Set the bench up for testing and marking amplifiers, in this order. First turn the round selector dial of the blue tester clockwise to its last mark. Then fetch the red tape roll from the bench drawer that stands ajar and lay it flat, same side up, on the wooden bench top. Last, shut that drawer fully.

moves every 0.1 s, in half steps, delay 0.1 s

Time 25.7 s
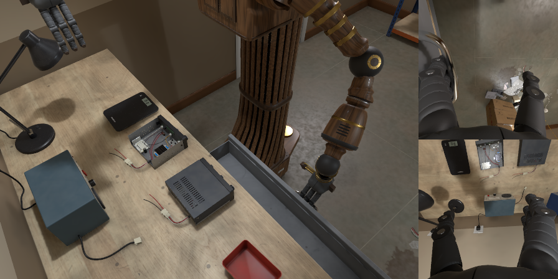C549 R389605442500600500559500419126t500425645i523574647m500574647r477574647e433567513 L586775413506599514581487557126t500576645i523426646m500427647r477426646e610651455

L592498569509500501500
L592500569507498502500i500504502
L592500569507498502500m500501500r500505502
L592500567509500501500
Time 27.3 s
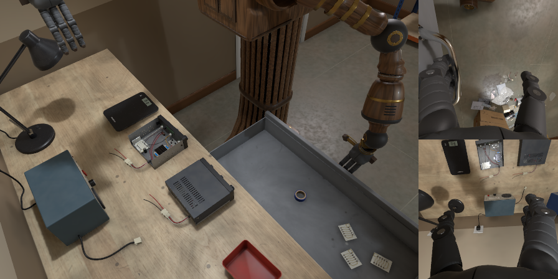C549 R389605442500600500559500419126t500425645i523574647m500574647r477574647e433567513 L625772442498597525583488554115t500568645i523432646m500435647r477427647e623636463

L511446503506508530500t500492500i500499501m500499500
L511442503508506535500
L509438501512500542500t500495499
L499438503516496547500t500495499i500499500
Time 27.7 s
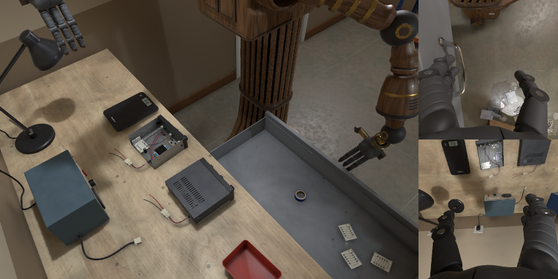C549 R389605442500600500559500419126t500425645i523574647m500574647r477574647e433567513 L627760443477592531586505550106t500559646i523431647m500436647r477426647e624629458

L478438505521496550500t500495500
L451446504519500544500t500496500
L416460488513512532500t500497500
L387474478505522522500
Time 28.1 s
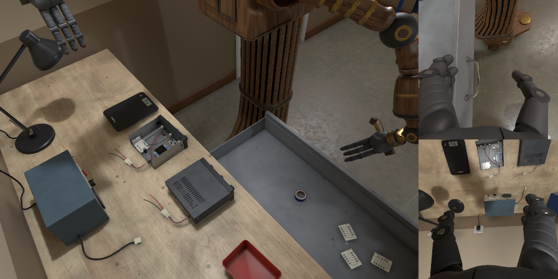C549 R389605442500600500559500419126t500425645i523574647m500574647r477574647e433567513 L619748443449576541581526552101t500554645i523431647m500435647r477426647e623630456

L377484478498524513500t500498500
L375490480493520511500
L376490482492514513500
L377494486490510516500t500503500m500501500r500501500
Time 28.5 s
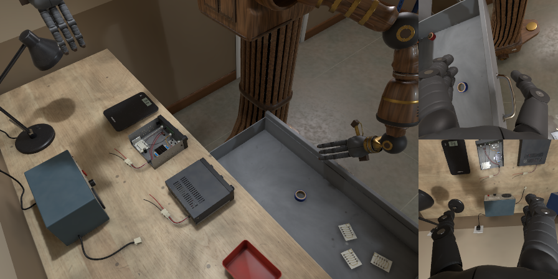C549 R389605442500600500559500419126t500425645i523574647m500574647r477574647e433567513 L592744439449571548586535538100t500552645i523431647m500435647r477426647e620625447

L379500490486508515500t500501501i500505501m500505501r500505501
L379508491480506517500t500504500i500506500m500506500r500506500
L379516496474506517500t500497500i500511500m500512500r500511500
L377522498470506516500t500497499i500510499m500511499r500510499
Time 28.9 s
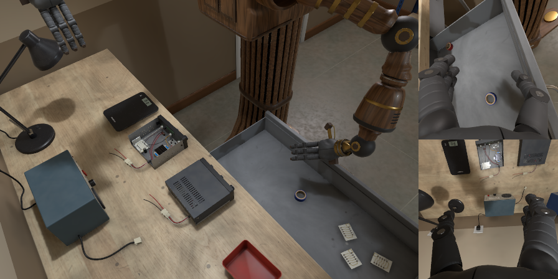C549 R389605442500600500559500419126t500425645i523574647m500574647r477574647e433567513 L569745437444570545583547529098t500554645i523435647m500439647r477431647e619627446

L379524502466504518500i500511500m500511500r500510500
L379526504466502518500t500498500i500511500m500512500r500510500
L380528506463500516500t500498500i500512500m500506500r500511500
L382528507463500516500t500496500i500510500m500505500r500511500
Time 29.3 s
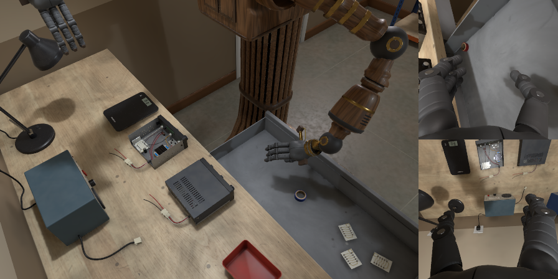C549 R389605442500600500559500419126t500425645i523574647m500574647r477574647e433567513 L538751437435571527576565510079t500552645i523450647m500454647r477445647e616646459

L382526507463498516500t500494500i500505500r500511500
L387524508463496516500t500493500i500503500m500502500r500504500
L399522508465496514500t500499500r500504500
L418518506472496511500t500498500
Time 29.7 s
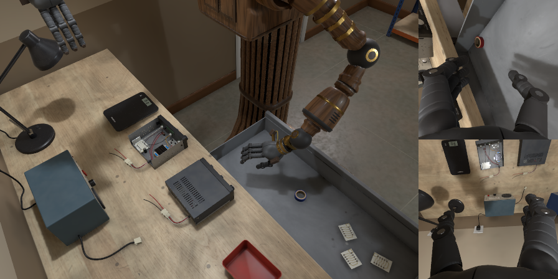C549 R389605442500600500559500419126t500425645i523574647m500574647r477574647e433567513 L516756438427568509568574494072t500547645i523457647m500457647r477456647e609660472

L441512505480496509500t500497500
L461508504485496505500t500491500i500505500m500506500r500504500
L484504503t500499500i500501500m500501500r500501500
Lt500500499i500499500
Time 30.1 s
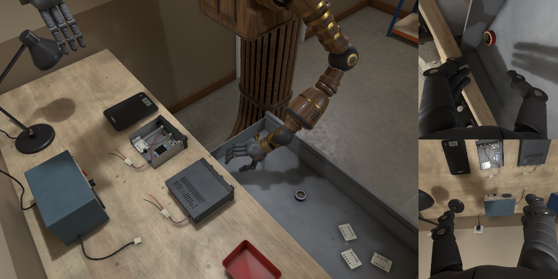C549 R389605442500600500559500419126t500425645i523574647m500574647r477574647e433567513 L501759439422563495563576483064t500542645i523460647m500460647r477459647e600670484

Lt500502500i500498500m500498500
hold
L500498500
Lt500494500i500506500m500505500r500505500
Lt500482501i500510501m500512500r500511501
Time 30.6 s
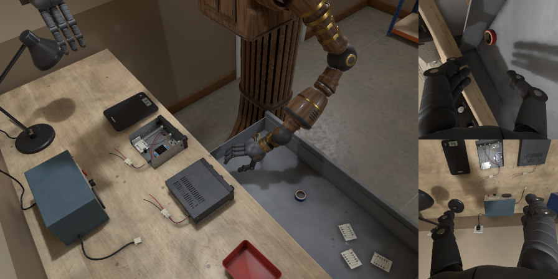C549 R389605442500600500559500419126t500425645i523574647m500574647r477574647e433567513 L501759439423563495563576483067t500544645i523458647m500459647r477459647e600670484

Lt500479499i500515498
Lt500472492i500515498r500510501
Lt500472489i500515497r500511500
Lt500474487i500514496r500511499
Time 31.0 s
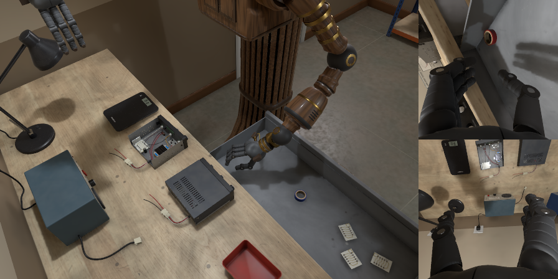C549 R389605442500600500559500419126t500425645i523574647m500574647r477574647e433567513 L501759439423563495563576483032t500519642i523475645m500470647r477471648e600670484

Lt500477484i500514495r500511499
Lt500480485i500514494r500511498
Lt500483487i500513494r500511498
Lt500486490i500513493r500511498
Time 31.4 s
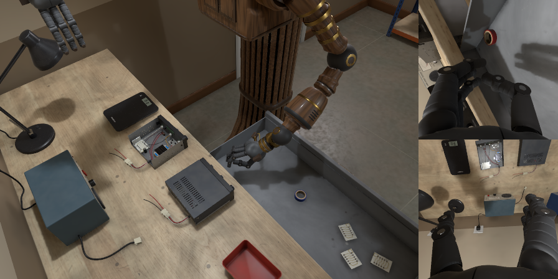C549 R389605442500600500559500419126t500425645i523574647m500574647r477574647e433567513 L501759439423563495563576483004t500492626i523492639m500470647r477484647e600670484

Lt500487491i500511494r500510498
Lt500488491i500510495
Lt500491489i500509496
Lt500494491i500507497
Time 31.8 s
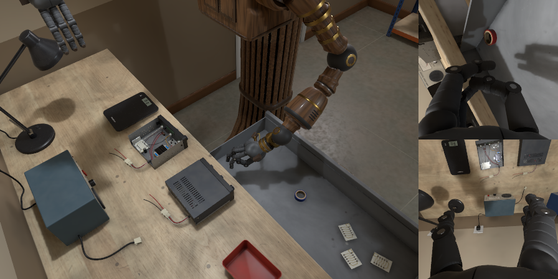C549 R389605442500600500559500419126t500425645i523574647m500574647r477574647e433567513 L501759439423563495563576483000t500477614i523505633m500470647r477495644e600670484

R501506502e500506500 L500508500t500497493e500508500
R501522502e500520500 L500524500t500499495i500502499e500524500
R500538500e503532501 L500538500e500538500
R500544500e503534501 L500544500t500500499e498542501
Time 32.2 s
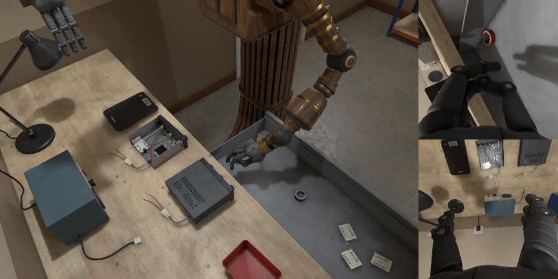C549 R389608442500600500559500419126t500425645i523574647m500574647r477574647e433571513 L501763439423563495563576483000t500473606i523510630m500470647r477496644e599675484

R500540500e500540500 L500540500e500540500
R500526500e497538499 L501526502e504530499
Re499520498
hold
